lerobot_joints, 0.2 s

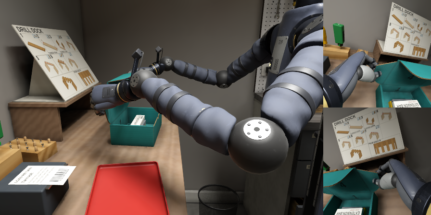R joints 40 38 -29 88 66 -42 45, 685 -176 150, 22 80 -56, 97 -19 12, 0, tips 16 40 125, 21 54 125, 4 53 126, -12 53 121, -27 50 109. L joints 42 44 -43 101 38 -39 85, 658 144 151, 34 -75 -56, -93 -34 -11, 0, tips 15 -41 124, 21 -54 125, 4 -54 125, -12 -54 121, -28 -51 109. Torso joints 743. Base. Camera 333 835 339, 19 -94 -27, -98 -20 0
{"right_j1.pos": 40.5, "right_j2.pos": 37.7, "right_j3.pos": -29.4, "right_j4.pos": 87.5, "right_j5.pos": 66.2, "right_j6.pos": -42.0, "right_j7.pos": 45.2, "right_grip.pos": 0, "right_thumb_x.pos": 15.6, "right_thumb_y.pos": 40.4, "right_thumb_z.pos": 124.6, "right_index_x.pos": 21.2, "right_index_y.pos": 54.1, "right_index_z.pos": 125.0, "right_middle_x.pos": 4.0, "right_middle_y.pos": 53.4, "right_middle_z.pos": 125.9, "right_ring_x.pos": -12.3, "right_ring_y.pos": 52.9, "right_ring_z.pos": 121.4, "right_little_x.pos": -27.4, "right_little_y.pos": 50.5, "right_little_z.pos": 109.0, "left_j1.pos": 42.4, "left_j2.pos": 43.9, "left_j3.pos": -43.2, "left_j4.pos": 101.4, "left_j5.pos": 37.9, "left_j6.pos": -38.9, "left_j7.pos": 85.0, "left_grip.pos": 0, "left_thumb_x.pos": 15.5, "left_thumb_y.pos": -40.7, "left_thumb_z.pos": 124.1, "left_index_x.pos": 21.1, "left_index_y.pos": -54.2, "left_index_z.pos": 125.1, "left_middle_x.pos": 4.4, "left_middle_y.pos": -54.1, "left_middle_z.pos": 125.1, "left_ring_x.pos": -12.1, "left_ring_y.pos": -54.2, "left_ring_z.pos": 121.4, "left_little_x.pos": -27.6, "left_little_y.pos": -51.0, "left_little_z.pos": 109.4, "t1.pos": 743.5, "forward.pos": 0.0, "left.pos": 0.0, "turn_left.pos": 0.0}

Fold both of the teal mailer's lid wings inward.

{"right_j1.pos": 37.3, "right_j2.pos": 37.5, "right_j3.pos": -28.2, "right_j4.pos": 95.1, "right_j5.pos": 50.0, "right_j6.pos": -45.7, "right_j7.pos": 64.2, "right_grip.pos": 0, "right_thumb_x.pos": 16.3, "right_thumb_y.pos": 55.4, "right_thumb_z.pos": 118.8, "right_index_x.pos": 20.7, "right_index_y.pos": 47.7, "right_index_z.pos": 122.5, "right_middle_x.pos": 4.6, "right_middle_y.pos": 47.8, "right_middle_z.pos": 123.3, "right_ring_x.pos": -12.3, "right_ring_y.pos": 50.7, "right_ring_z.pos": 120.5, "right_little_x.pos": -27.4, "right_little_y.pos": 50.6, "right_little_z.pos": 109.0, "left_j1.pos": 38.9, "left_j2.pos": 40.4, "left_j3.pos": -39.8, "left_j4.pos": 107.0, "left_j5.pos": 25.4, "left_j6.pos": -50.4, "left_j7.pos": 96.8, "left_grip.pos": 0, "left_thumb_x.pos": 17.0, "left_thumb_y.pos": -53.4, "left_thumb_z.pos": 118.8, "left_index_x.pos": 20.1, "left_index_y.pos": -47.1, "left_index_z.pos": 122.8, "left_middle_x.pos": 4.2, "left_middle_y.pos": -50.5, "left_middle_z.pos": 123.5, "left_ring_x.pos": -11.8, "left_ring_y.pos": -52.2, "left_ring_z.pos": 120.6, "left_little_x.pos": -27.7, "left_little_y.pos": -50.9, "left_little_z.pos": 109.4, "t1.pos": 744.1, "forward.pos": 0.0, "left.pos": 0.0, "turn_left.pos": 0.0}
